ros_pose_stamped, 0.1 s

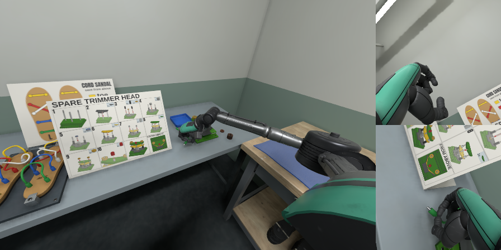R 569 -278 38, 11 -13 -99, 77 64 0, 0, tips 18 38 107, 19 52 108, 7 45 63, -10 43 56, -22 42 51. L 479 233 598, 76 0 -65, -65 0 -76, 15, tips 17 -26 106, 17 -68 108, 7 -43 74, -10 -40 66, -21 -39 59. Base. Head -27 28. Camera 135 -41 471, 73 -40 -55, -44 -89 5
right_pose: {position: {x: 0.5693, y: -0.2776, z: 0.0384}, orientation: {x: 0.421, y: 0.903, z: -0.036, w: 0.079}}
right_gripper: {position: 0.0000}
right_thumb: {thumb_x: 0.0178, thumb_y: 0.0379, thumb_z: 0.1065}
right_index: {index_x: 0.0191, index_y: 0.0518, index_z: 0.1078}
right_middle: {middle_x: 0.0065, middle_y: 0.0447, middle_z: 0.0628}
right_ring: {ring_x: -0.0104, ring_y: 0.0432, ring_z: 0.0560}
right_little: {little_x: -0.0221, little_y: 0.0419, little_z: 0.0512}
left_pose: {position: {x: 0.4788, y: 0.2333, z: 0.5983}, orientation: {x: -0.642, y: 0.643, z: -0.296, w: 0.294}}
left_gripper: {position: 0.0148}
left_thumb: {thumb_x: 0.0172, thumb_y: -0.0259, thumb_z: 0.1064}
left_index: {index_x: 0.0170, index_y: -0.0682, index_z: 0.1082}
left_middle: {middle_x: 0.0066, middle_y: -0.0431, middle_z: 0.0741}
left_ring: {ring_x: -0.0099, ring_y: -0.0402, ring_z: 0.0661}
left_little: {little_x: -0.0215, little_y: -0.0388, little_z: 0.0595}
base: {forward: 0.0000, left: 0.0000, turn_left: 0.000}
head: {pan: -0.463, tilt: 0.482}

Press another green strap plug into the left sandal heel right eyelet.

right_pose: {position: {x: 0.5443, y: -0.2668, z: 0.0224}, orientation: {x: 0.395, y: 0.917, z: -0.024, w: 0.047}}
right_thumb: {thumb_x: 0.0198, thumb_y: 0.0549, thumb_z: 0.0956}
right_index: {index_x: 0.0222, index_y: 0.0368, index_z: 0.0973}
right_middle: {middle_x: 0.0065, middle_y: 0.0442, middle_z: 0.0632}
right_ring: {ring_x: -0.0106, ring_y: 0.0435, ring_z: 0.0559}
right_little: {little_x: -0.0217, little_y: 0.0419, little_z: 0.0511}
left_pose: {position: {x: 0.4790, y: 0.2331, z: 0.5984}, orientation: {x: -0.642, y: 0.643, z: -0.296, w: 0.294}}
left_gripper: {position: 0.0147}
left_thumb: {thumb_x: 0.0174, thumb_y: -0.0258, thumb_z: 0.1065}
left_index: {index_x: 0.0167, index_y: -0.0682, index_z: 0.1081}
left_middle: {middle_x: 0.0066, middle_y: -0.0434, middle_z: 0.0737}
left_ring: {ring_x: -0.0099, ring_y: -0.0403, ring_z: 0.0656}
left_little: {little_x: -0.0209, little_y: -0.0386, little_z: 0.0593}
base: {forward: -0.0001, left: -0.0001, turn_left: 0.000}
